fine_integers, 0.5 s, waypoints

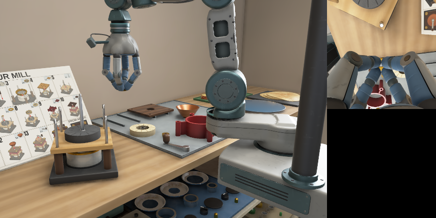R 482 249 229, 0 0 -100, 61 -79 0, 9, tips 0 -14 157, 13 0 156, 0 13 156, -15 0 157. Base. Camera -265 817 397, 68 -69 -26, -71 -70 0
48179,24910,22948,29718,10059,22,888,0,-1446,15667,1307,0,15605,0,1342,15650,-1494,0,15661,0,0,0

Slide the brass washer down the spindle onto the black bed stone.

47181,40245,25866,29752,10081,54,0,0,-1164,15530,823,0,15361,0,859,15341,-867,0,15365,-4,0,-3
